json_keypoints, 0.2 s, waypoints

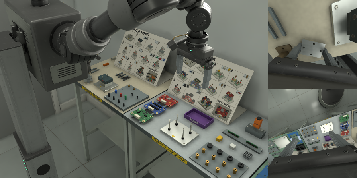R 359 -505 1313, 0 0 -100, 0 100 0, 110. L 378 394 875, 0 0 -100, -40 -92 0, 71. Base. Camera -247 -1032 1774, 48 69 -54, 82 -58 -1
{"right": {"points": [358.6, -505.0, 1432.8, 358.5, -570.0, 1312.8, 358.5, -440.0, 1312.9]}, "left": {"points": [377.7, 393.7, 995.3, 359.4, 351.9, 875.3, 395.7, 435.5, 875.3]}, "base": [0.0, 0.0, 0.000]}

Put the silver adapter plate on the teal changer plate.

{"right": {"points": [358.5, -505.0, 1433.0, 358.4, -570.0, 1312.9, 358.4, -440.0, 1313.0]}, "left": {"points": [377.6, 393.6, 1012.2, 361.5, 356.5, 892.2, 393.8, 430.9, 892.3]}}
